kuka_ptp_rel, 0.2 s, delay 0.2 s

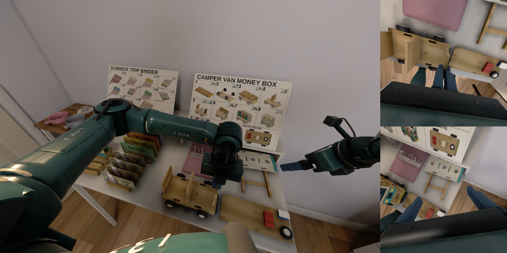R joints 99 69 -104 118 -97 53 14, 474 -236 201, 40 31 -86, 61 -79 -1, 110. L joints 81 17 -91 108 -99 89 92, 361 5 135, -2 1 -100, 2 -100 -1, 5. Torso joints 387. Base. Head 16 39. Camera 112 24 567, 75 22 -62, 28 -96 0

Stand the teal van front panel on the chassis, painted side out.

L: PTP_REL {A1 -0.09, A2 0.04, A3 -0.07, A4 0.00, A5 -0.11, A6 -0.07, A7 -0.02}
L: GRIP(0.0)
